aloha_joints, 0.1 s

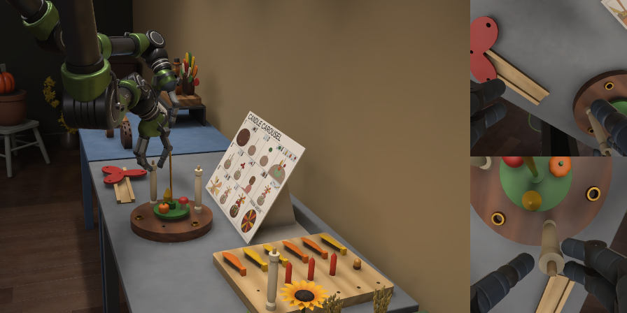R joints -38 11 79 -31 -65 -126, 504 48 164, -1 -1 -100, -99 15 1, 24, tips 0 -21 145, 12 20 146, -12 20 147. L joints 4 39 48 42 -95 92, 665 191 249, -13 -3 -99, 5 -100 3, 75, tips 0 47 145, 12 -46 147, -12 -45 147. Torso joints 826. Base. Camera -458 -1070 685, 72 61 -32, 65 -76 3
[0.078, 0.687, 0.844, 0.724, -1.654, 1.606, 0.60, 0.000, 0.047, 0.145, 0.012, -0.046, 0.147, -0.012, -0.045, 0.147, -0.668, 0.192, 1.381, -0.544, -1.127, -2.200, 0.19, 0.000, -0.021, 0.145, 0.012, 0.020, 0.146, -0.012, 0.020, 0.147, 0.826, 0.000, 0.000, 0.000]

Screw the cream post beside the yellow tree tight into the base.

[0.078, 0.687, 0.844, 0.724, -1.654, 1.606, 0.60, 0.000, 0.047, 0.145, 0.012, -0.046, 0.147, -0.012, -0.045, 0.147, -0.606, 0.139, 1.449, -0.227, -0.924, -2.781, 0.12, 0.000, -0.014, 0.142, 0.012, 0.014, 0.144, -0.012, 0.014, 0.145, 0.826, 0.000, 0.000, 0.000]
